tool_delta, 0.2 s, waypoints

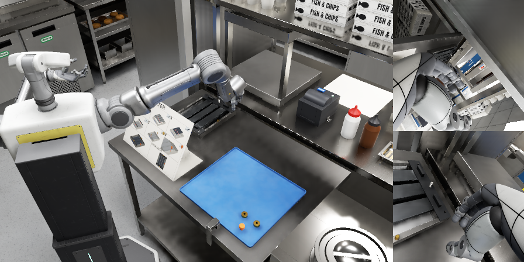R 148 1116 1512, -2 100 1, 20 -1 98, 35, tips 14 25 135, 26 76 136, 7 77 135, -11 44 71. L -657 903 1641, 77 -62 11, -61 -78 -13, 50, tips 13 -17 134, 26 -84 135, 7 -84 135, -11 -44 71. Base. Camera 2113, -3 65 76, 100 5 0

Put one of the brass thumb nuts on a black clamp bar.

R493443499500500494499t500500500i500500500m500499500r500500500 L500500500t500500500i500499500m500499500r500500500 B500500500
